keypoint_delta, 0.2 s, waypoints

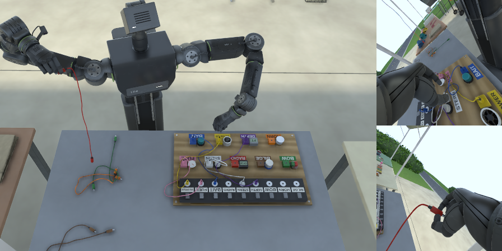R -400 765 785, 43 86 -28, 62 -51 -60, 2, tips 15 28 90, 15 48 92, 6 38 53, -8 35 47, -18 35 43. L 184 1245 934, -2 100 -4, 98 3 22, 15, tips 13 -20 104, 13 -58 105, 5 -37 63, -9 -34 55, -18 -33 50. Base. Camera 1436, 2 79 61, 100 -3 0

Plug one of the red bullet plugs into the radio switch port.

R501500500501497498496502503t501506497i502493497m500500500r500500500l500500500 L500500499499501501499501502t500501500i500500499m500500500r500500499l500500499 B500500500
